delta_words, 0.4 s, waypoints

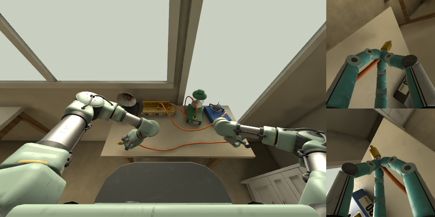R 465 638 297, 71 71 0, -71 71 0, 3, tips 0 -8 144, 10 2 147, -9 2 147. L -227 636 287, -71 71 0, -71 -71 -1, 1, tips 0 6 145, 9 -3 147, -10 -3 147. Base. Head 0 48. Camera 1524, 0 75 67, 100 0 0

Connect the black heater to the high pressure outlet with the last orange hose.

R up 9 tipaway 0 close 3t500509495i480492488m519492488 L right 0 open 6t500489494i477511485m521510486 B500500500
